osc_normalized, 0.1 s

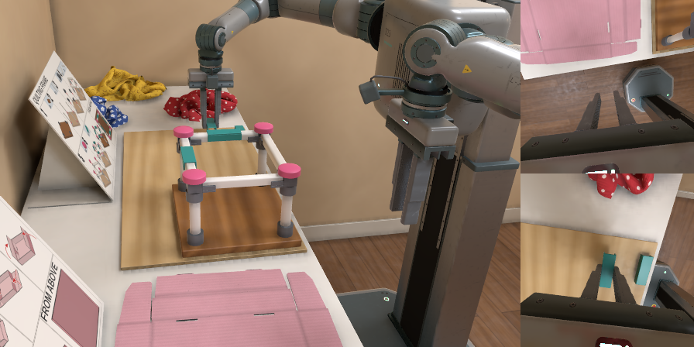R 509 -384 55, 1 0 -100, -100 1 -1, 26. L 313 448 221, 0 0 -100, -2 -100 0, 31. Base. Camera 714 1100 640, -21 -87 -45, -97 22 4

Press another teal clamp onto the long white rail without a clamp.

[-0.020, 0.107, 0.124, 0.000, 0.000, 0.000, 1.00, 0.000, 0.000, 0.000, 0.000, 0.000, 0.000, 0.52, 0.000, 0.000, 0.000]
